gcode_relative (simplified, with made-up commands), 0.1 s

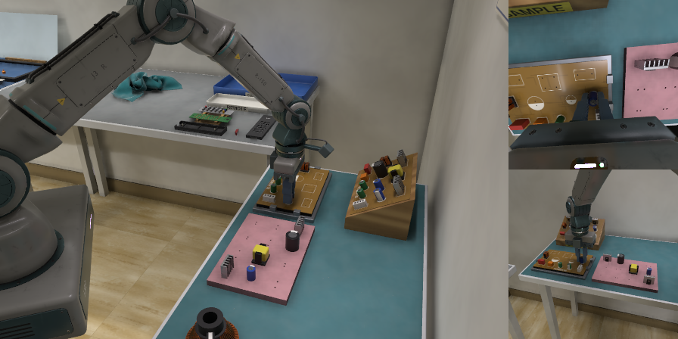R 627 175 40, 0 0 -100, -59 -81 0, 16. Camera 307 -649 616, 24 84 -49, 96 -28 -2

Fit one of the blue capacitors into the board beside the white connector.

G91 G1 X0.0 Y0.0 Z0.0 A0.0 B0.0 C0.0 S26.5
